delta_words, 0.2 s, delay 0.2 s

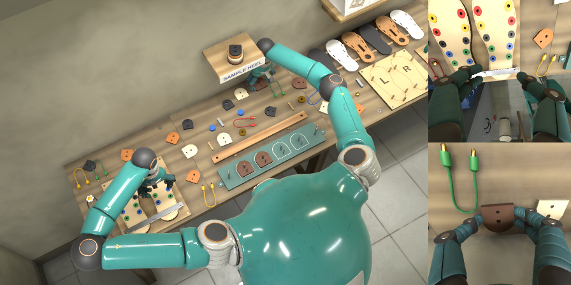R 109 1455 1042, -5 100 4, -88 -3 -48, 52, tips 0 -37 145, 12 32 147, -12 32 147. L -265 1332 530, 0 100 0, 95 0 30, 59, tips 0 39 146, 12 -37 147, -12 -38 147. Base. Camera 1475, -5 88 47, 100 6 0

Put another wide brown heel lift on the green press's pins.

R right 44 up 46 near 47 cw 1 close 15t500510498i500493499m500492499 L right 0 close 1t500500500i500500500m500500500 B500500500
